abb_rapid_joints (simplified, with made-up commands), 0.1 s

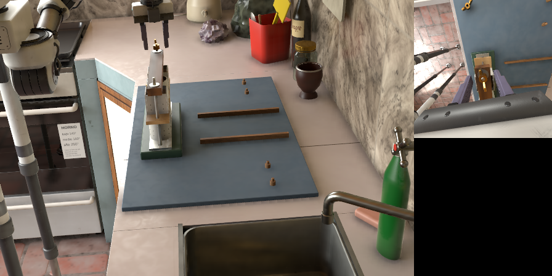R joints -90 107 61 120 -120 -105 46, 559 154 235, 0 0 -100, 99 11 0, 48. Torso joints 671. Base. Camera 641 -1421 767, 3 88 -48, 100 -6 -6
MoveAbsJ [-90.3,106.8,61.1,119.7,-119.8,-105.1,46.1], v10, fine, tool0;
g_MoveTo 47.8;
Set_torso [670.8];
Set_base [0.0,0.0,0.0];

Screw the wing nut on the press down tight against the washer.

MoveAbsJ [-89.7,106.9,61.4,119.0,-119.6,-105.1,46.1], v30, fine, tool0;
Set_base [-0.1,0.0,0.0];
